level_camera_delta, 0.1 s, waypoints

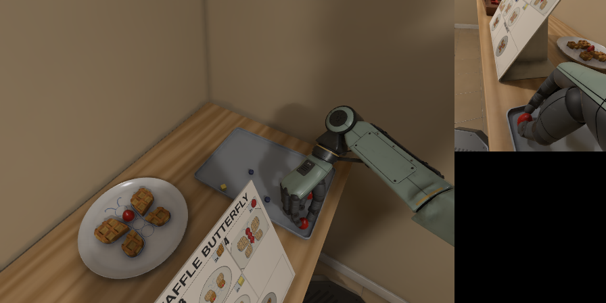R 211 556 270, 14 91 -38, -94 0 -33, 7, tips 20 37 149, 21 74 151, 8 52 89, -13 49 79. Base. Camera 593, 1 74 67, 100 -2 0

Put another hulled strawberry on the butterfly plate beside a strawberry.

R500496500500501501493t500504498i501495498m500500496r500500497 B500500500
